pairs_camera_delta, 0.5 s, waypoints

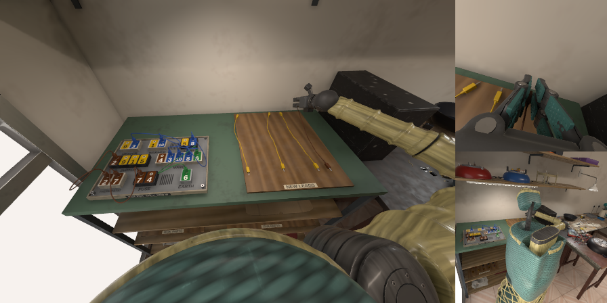R 394 -278 859, -8 -28 96, 100 -7 7, 11. Base. Head -22 46. Camera 528, -1 -69 -72

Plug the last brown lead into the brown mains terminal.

position x=-84 y=-123 z=-140 rotation rx=+12.1 ry=-0.1 rz=+1.1 grip=-11 | base forward=+0 left=+0 turn_left=+0.0 | head pan=+0.2 tilt=+0.0
